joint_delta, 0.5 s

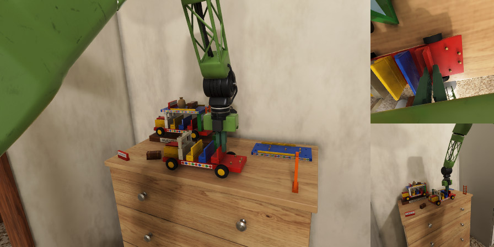R joints -3 46 105 1 29 -1, 854 36 66, 0 0 -100, 5 -100 0, 6. Torso joints 816. Base. Camera 148 -239 391, 83 49 -27, 49 -87 -8

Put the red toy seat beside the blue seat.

R500503500500497500494
